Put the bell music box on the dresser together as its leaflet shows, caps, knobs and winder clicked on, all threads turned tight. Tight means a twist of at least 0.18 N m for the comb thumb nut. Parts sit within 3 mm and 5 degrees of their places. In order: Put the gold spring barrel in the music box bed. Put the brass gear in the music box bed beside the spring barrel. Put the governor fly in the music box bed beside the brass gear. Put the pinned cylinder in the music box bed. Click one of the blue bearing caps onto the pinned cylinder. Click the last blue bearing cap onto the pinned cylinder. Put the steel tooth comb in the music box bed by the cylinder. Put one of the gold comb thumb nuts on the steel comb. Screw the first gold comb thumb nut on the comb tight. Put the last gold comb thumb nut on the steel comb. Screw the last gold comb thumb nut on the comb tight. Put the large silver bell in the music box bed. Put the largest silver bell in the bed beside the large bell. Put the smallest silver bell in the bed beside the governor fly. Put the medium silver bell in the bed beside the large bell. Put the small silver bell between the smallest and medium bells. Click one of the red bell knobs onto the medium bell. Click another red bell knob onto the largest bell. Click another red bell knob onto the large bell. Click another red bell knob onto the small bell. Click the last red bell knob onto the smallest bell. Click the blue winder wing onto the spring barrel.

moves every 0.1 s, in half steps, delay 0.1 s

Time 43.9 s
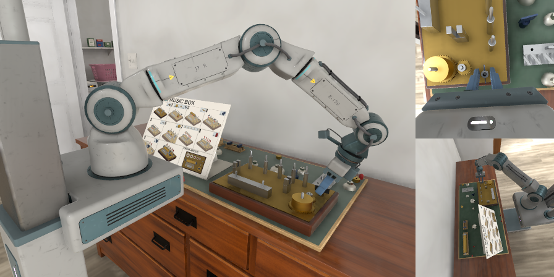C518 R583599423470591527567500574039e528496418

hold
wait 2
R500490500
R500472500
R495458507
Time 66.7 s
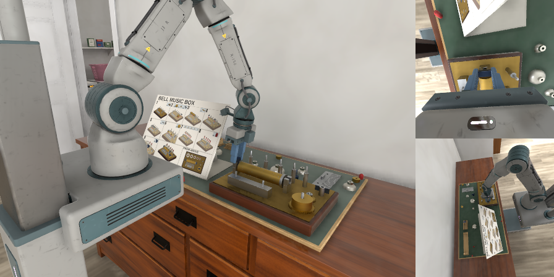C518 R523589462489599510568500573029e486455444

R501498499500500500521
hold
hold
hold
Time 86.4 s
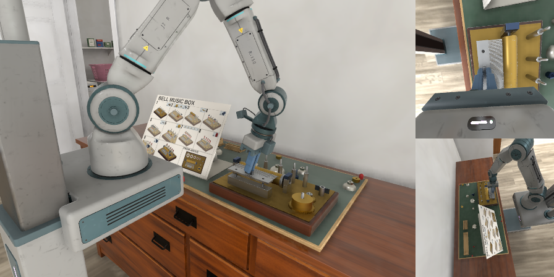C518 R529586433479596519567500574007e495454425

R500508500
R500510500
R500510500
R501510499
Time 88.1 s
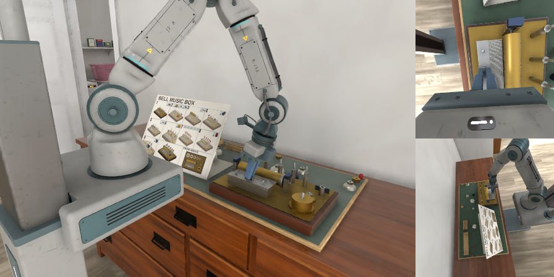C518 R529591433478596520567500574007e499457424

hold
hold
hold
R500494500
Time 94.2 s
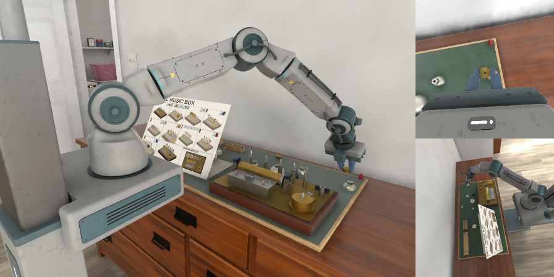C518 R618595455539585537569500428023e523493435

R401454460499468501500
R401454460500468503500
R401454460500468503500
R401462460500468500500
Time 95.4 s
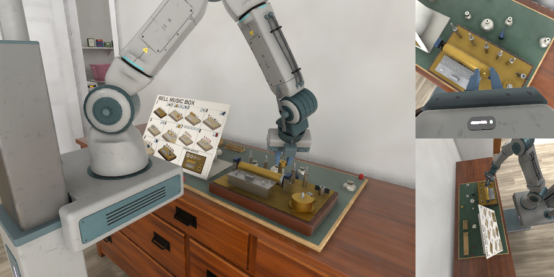C518 R551579430505585553600500490023e500456411

R447532478499482501500
R471538489499490501500
R490532495
R499518496
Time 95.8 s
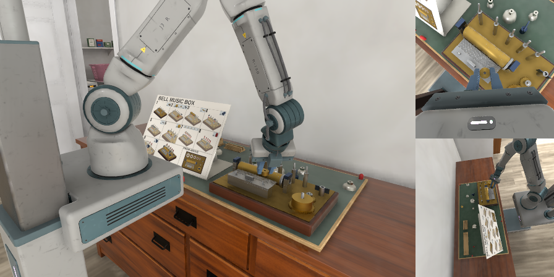C518 R539584425498585553600500505023e500456407

hold
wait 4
R500500500
R499502501
R499506501
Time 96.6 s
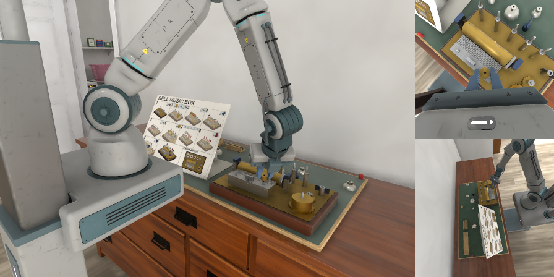C518 R539586425498585553600500505023e502458407

R499508501
R500510500
R500512500
R500512500
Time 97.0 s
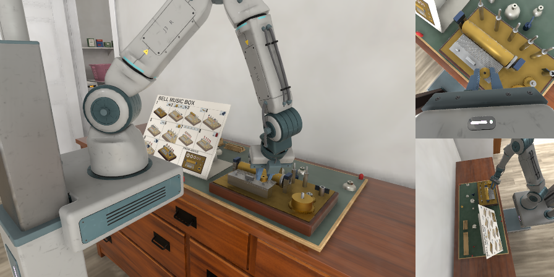C518 R539588425498585553600500505023e503459406

R500512500
R500510500
R500500500
hold
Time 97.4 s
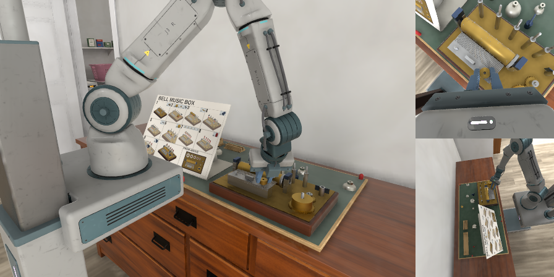C518 R538590425498585553600500505023e504460406

hold
hold
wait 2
R500500500500500500512
hold
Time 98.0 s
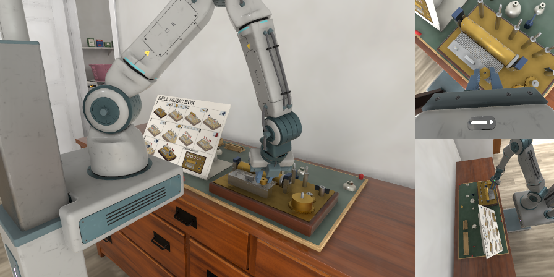C518 R538590425498585553600500505023e504460406

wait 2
R500500500500498500500
R499500501493480498500
R499500501485458498500
R497500503475430493500
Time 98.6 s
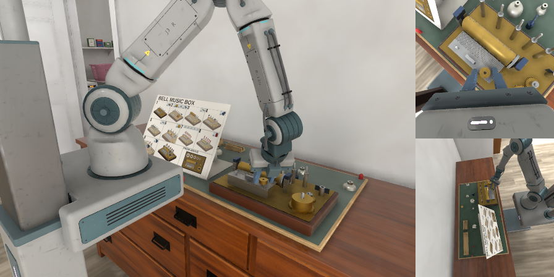C518 R538590425495586551599500511035e504460407

R494502500468404486500
R497504497469392477500
R500504494470390470500
R500502494476390465500
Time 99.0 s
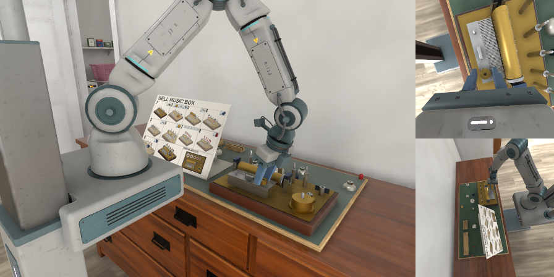C518 R538590425480595523572499569035e503460420

R502502496483390464500
R503502497493390471500
R501502499499390482500
R501502499500390492500
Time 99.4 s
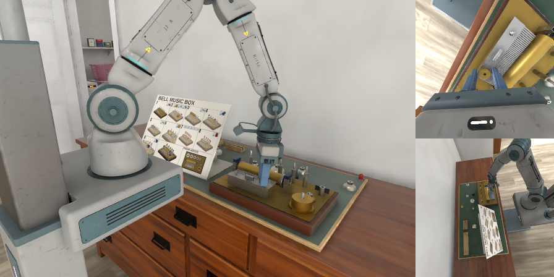C518 R538591424496600500497500600035e497455424

R499500499500390497500
R500500500500390500500
R500500500500390500500
R500500500500390500500
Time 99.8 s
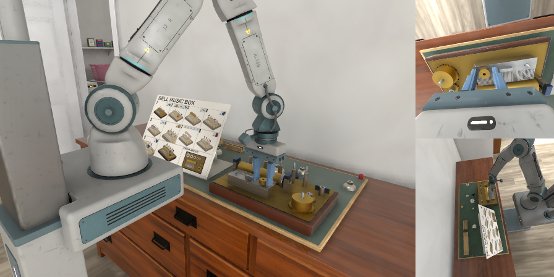C518 R538591424500600500424500565035e497454416

R500500500499390501500
R499500499499390501500
R499500499500390500500
R499500499500390500500
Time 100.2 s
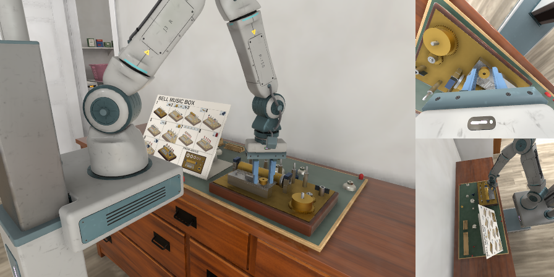C518 R539591424500600500401500487035e499455408

R500500500500390500500
R500500500500390500500
R500500500500390500500
R500500500500404500500
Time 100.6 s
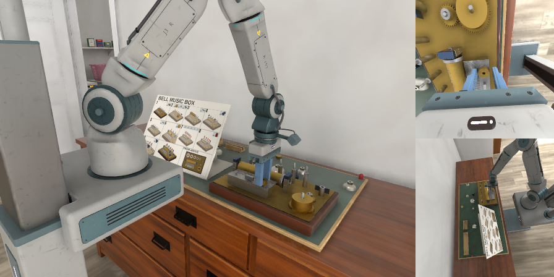C518 R539591424500600500442500418035e500457399

R500500500500424500500
R500500500501448501500
R499502499501468501500
R500502500500484500500
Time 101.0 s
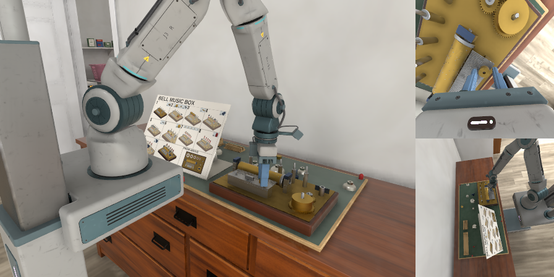C518 R539591424500600500498500400035e501459393

hold
hold
hold
R500498500500500500465
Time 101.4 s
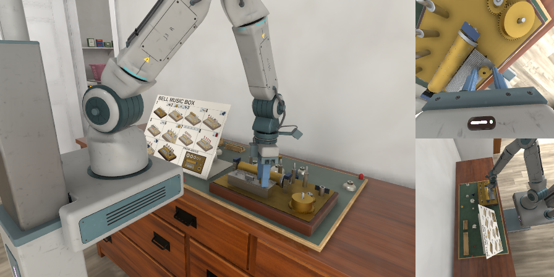C518 R539591424500600500505500400035e501459392

hold
R500500497
hold
R500500497500502500500
R500500497500520500500
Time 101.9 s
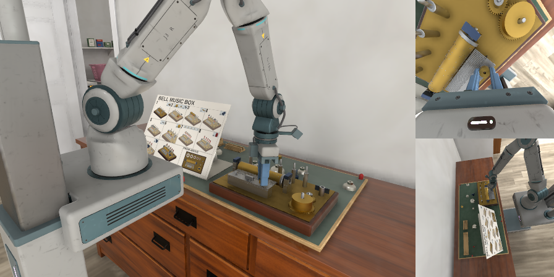C518 R539591424500600500505500400023e501459392

R500500497500544500500
R500500497500574500500
R500500497500600500500
R500500497500616500500
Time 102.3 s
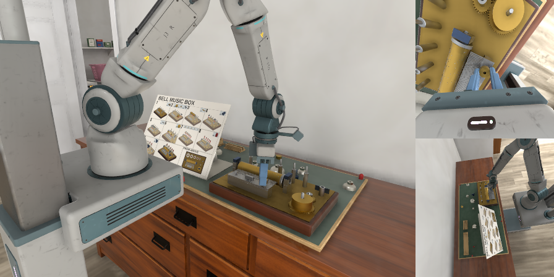C518 R539591424500600500475500403023e501458395

R500500497500620500500
R499500496500620500500
R499498496500620500500
R499498496499620501500
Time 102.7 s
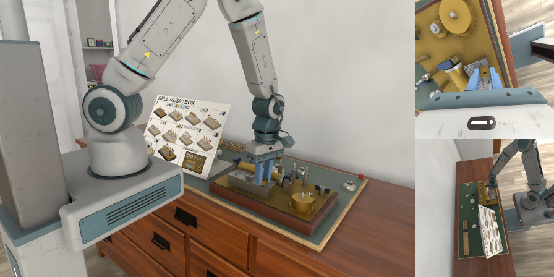C518 R539591425500600501410500456023e499456404

R497498494499620501500
R497498494499620501500
R497498494499620501500
R496498496499620501500
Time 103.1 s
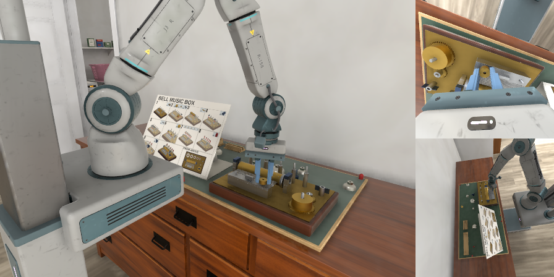C518 R539591424500600500409500542023e498455413

R496498496501618501500
R494498497501618501500
R494498497500620503500
R494498497500620503500
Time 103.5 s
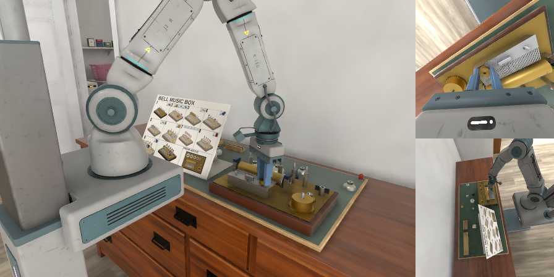C518 R539591424501600500474500597023e497455422

R493498498501620501500
R494498500501620501500
R494498500501618501500
R496498501501618501500
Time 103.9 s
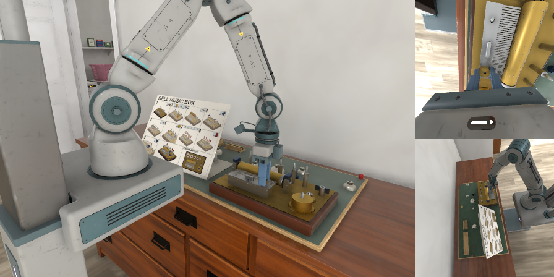C518 R539591423501600500558500581023e495456431

R496498501503620500500
R497498503503620500500
R497498503503620500500
R498498504503618500500
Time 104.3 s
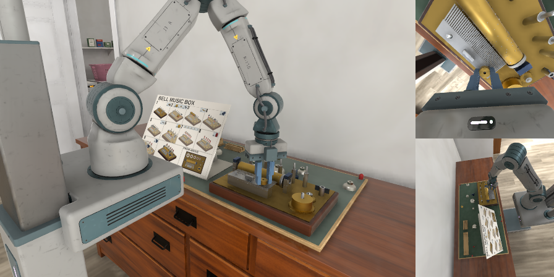C518 R539591423500600500600500507023e494458440

R498498504503618500500
R501498504501618501500
R501498504501618501500
R503498503501618499500
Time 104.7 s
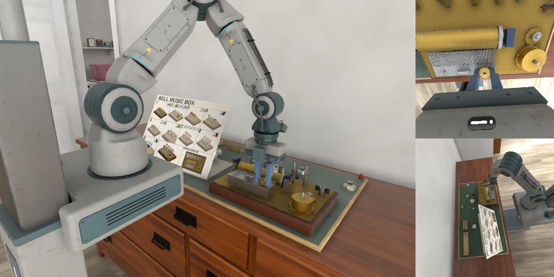C518 R538591423500600500569500427023e492462450

R503498503501616499500
R503498503501600499500
R504498502501580499500
R504498502501556499500
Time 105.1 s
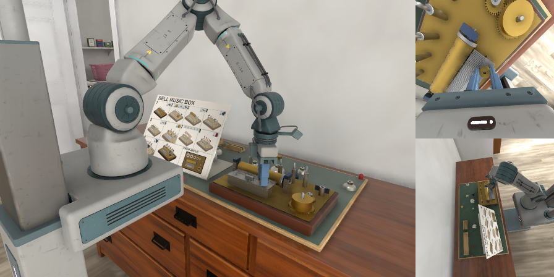C518 R538592424500600500493500400023e490467459

R504498502501534499500
R504498502501518499500
hold
hold
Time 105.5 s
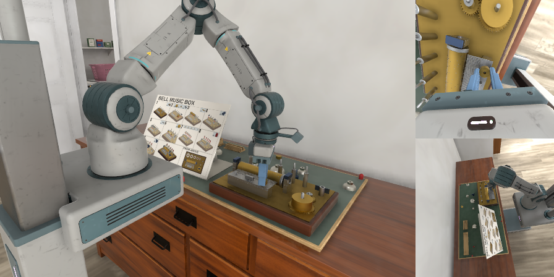C518 R538592424500600499464499407023e490469462

R500500500500500500500
hold
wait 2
R500500500500500500512
hold
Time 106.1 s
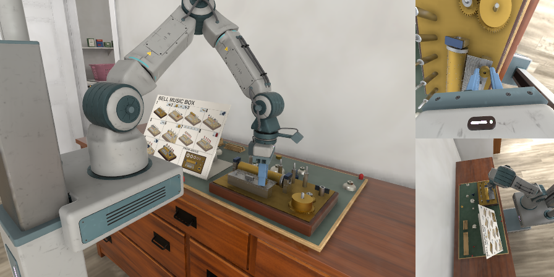C518 R538592424500600499463499407023e490469463

hold
hold
hold
R501500499500484500500
R503498500501460499500
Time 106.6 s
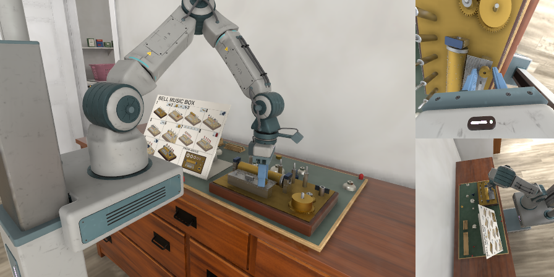C518 R538592424500600499464499407035e490469463

R503498500501434499500
R501498499500408500500
R500498500499394499500
R500498500499390499500
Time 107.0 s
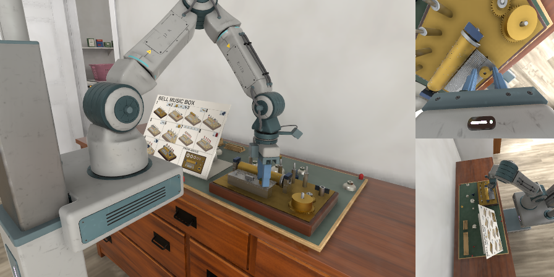C518 R539591424500600500520500402035e491466457

R499500499499388499500
R500500500500388500500
R500500500500388500500
R500500500499390499500
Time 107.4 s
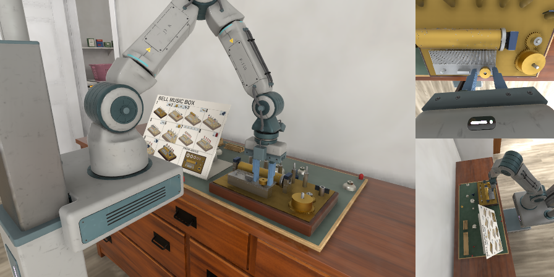C518 R539591424500600500586500449035e492461448

R499500499499390499500
R499498499499388501500
R500500500499388501500
R500500500500390500500
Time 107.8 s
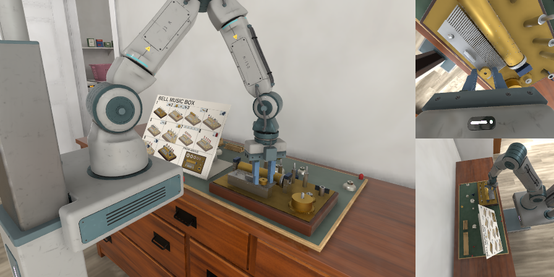C518 R538591424500600500595500530035e494457439

R500500500500390500500
R499500499500390500500
R500500500500390500500
R500500500500390500500
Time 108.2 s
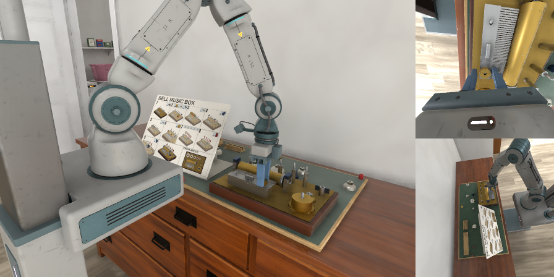C518 R539591424500600500542500591035e495456430

R500500500500388500500
R499500499500388500500
R499500499500390500500
R500500500500390500500
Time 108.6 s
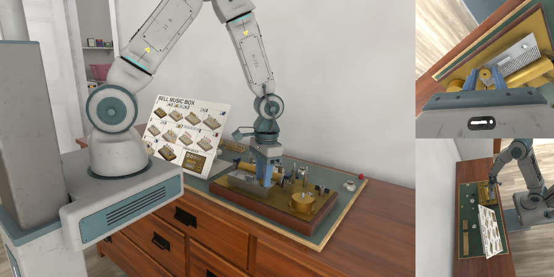C518 R538591424500600500461500592035e497455421

R500500500499390499500
R500500500499390499500
R500500500500390500500
R500500497500390500500
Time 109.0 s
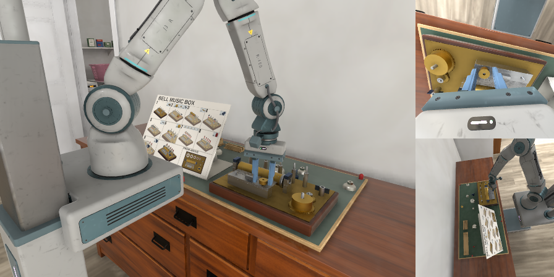C518 R539591424500600500406500533035e498455414

R499500499500388500500
R499500501499388501500
R500500500499390501500
R500500500500390500500
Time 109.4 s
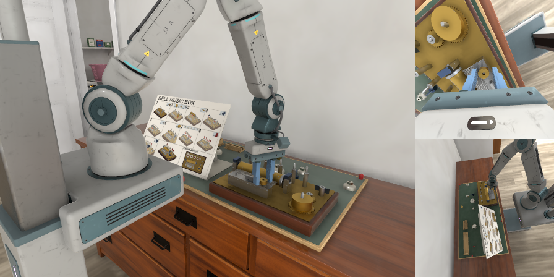C518 R539591424500600500412500452035e499456405

R499500499500390500500
R499500499500390500500
R500502500501402501500
R500500500501420501500
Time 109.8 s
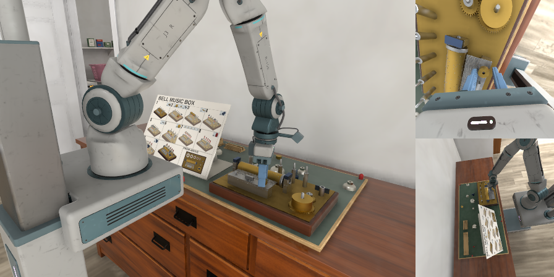C518 R539591424500600500475500403035e501458396

R500500500500442500500
R500500500500462500500
R500500500500480500500
R500500500
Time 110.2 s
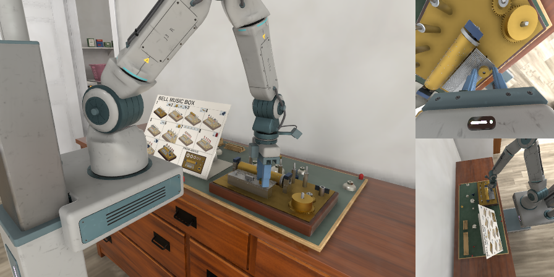C518 R539591424500600500514500401035e502460391

hold
hold
R500500500500500500465
hold
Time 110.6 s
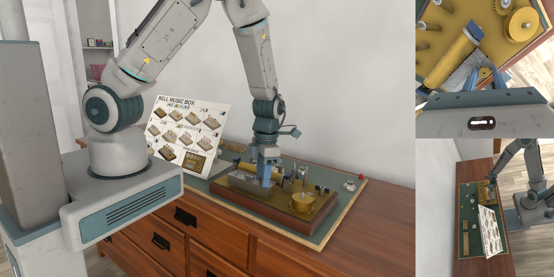C518 R539591424500600500516500401032e502460391

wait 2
R500500497500502500500
R500500497500516500500
R500500497500538500500
R500500497500566500500
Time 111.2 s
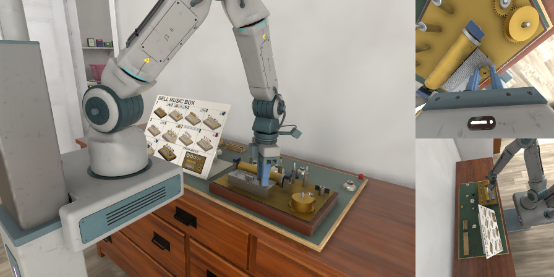C518 R539591424500600500511500401024e502460391

R500500497500594500500
R500500497500610500500
R500500497500616500500
R499500496500616500500
